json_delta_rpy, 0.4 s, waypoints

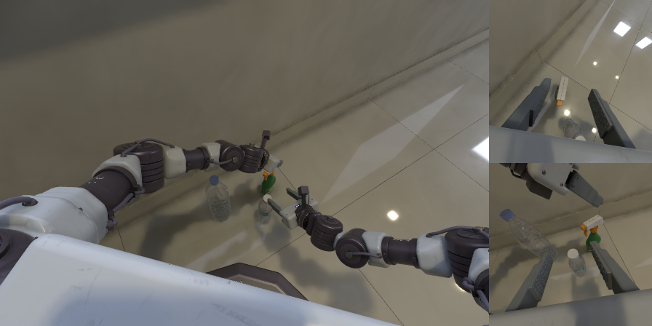R 485 -19 323, 60 57 -56, 69 -72 0, 68. L 636 33 327, 61 -28 -75, -42 -91 0, 68. Camera 122 16 1069, 53 13 -84, 23 -97 0

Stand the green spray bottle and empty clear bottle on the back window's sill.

{"right": {"position": {"x": -0.1, "y": 0.2, "z": -40.6}}, "left": {"position": {"x": -0.3, "y": -0.4, "z": -39.3}}}
